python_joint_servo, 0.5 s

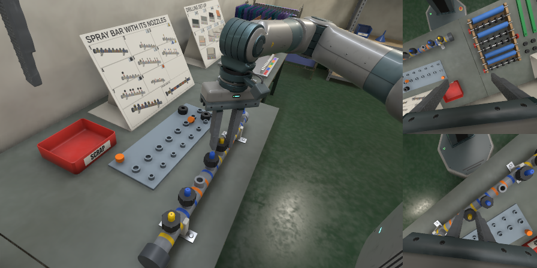R joints 89 42 -83 130 -86 95 -59, 460 -168 89, 0 0 -100, 55 83 0, 33. L joints 125 37 -103 92 -62 98 -126, 593 221 320, 0 0 -100, 0 100 0, 128. Torso joints 561. Base. Camera 243 244 470, 45 -65 -61, -77 -63 10
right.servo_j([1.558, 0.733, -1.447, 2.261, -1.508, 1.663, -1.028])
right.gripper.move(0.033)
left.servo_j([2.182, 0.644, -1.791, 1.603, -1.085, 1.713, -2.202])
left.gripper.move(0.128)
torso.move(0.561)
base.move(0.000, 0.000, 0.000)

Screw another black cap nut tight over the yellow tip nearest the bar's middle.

right.servo_j([1.573, 0.733, -1.471, 2.259, -1.509, 1.647, 0.229])
right.gripper.move(0.000)
left.servo_j([2.180, 0.645, -1.792, 1.605, -1.086, 1.710, -2.201])
torso.move(0.562)
